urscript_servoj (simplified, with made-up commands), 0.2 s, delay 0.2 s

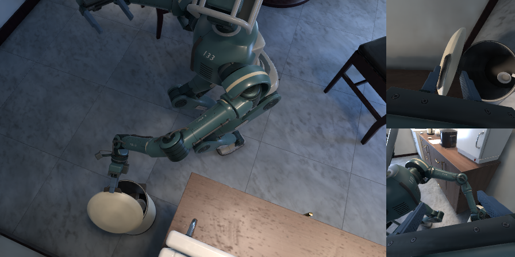R joints 89 36 -38 88 -43 91 -46, 386 -92 1061, -28 87 -40, 89 39 23, 110. L joints 82 15 -125 64 44 -75 -135, 634 252 547, 53 62 -58, -23 -55 -80, 42. Torso joints 121. Camera 425 610 1707, -17 -37 -91, -92 40 0
right: servoj([1.5617, 0.6295, -0.6563, 1.5283, -0.7463, 1.5927, -0.8042])
right: rq_move(0)
left: servoj([1.4333, 0.2568, -2.1847, 1.1233, 0.7605, -1.3166, -2.3496])
left: rq_move(157)
set_torso([0.121])

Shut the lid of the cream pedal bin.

right: servoj([1.5597, 0.6303, -0.6564, 1.5302, -0.7469, 1.5918, -0.8049])
left: servoj([1.2468, 0.2037, -2.1700, 1.1398, 0.4794, -1.3039, -2.2419])
